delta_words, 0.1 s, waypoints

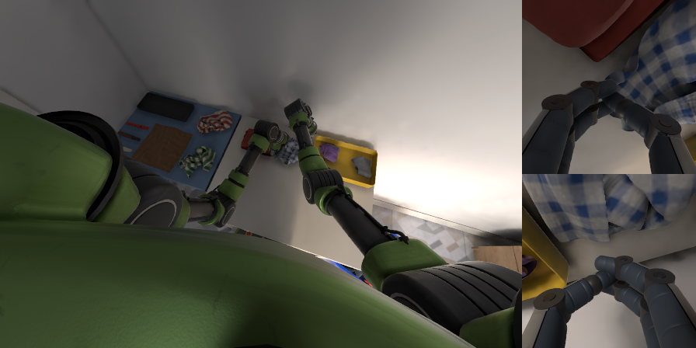R 227 768 554, 11 94 34, -86 -8 50, 0, tips 0 1 139, 12 -5 142, -12 -8 141. L 80 781 442, -3 100 -2, 92 3 39, 0, tips 0 3 145, 12 -1 146, -12 0 146. Base. Camera 1610, 0 92 39, 100 0 0

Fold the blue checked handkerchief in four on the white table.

R right 2 down 4 near 3 ccw 2 tipleft 1 open 54t500459503i500542507m500544507 L right 1 up 1 tipaway 0t500472481i500522487m500523486 B500499500
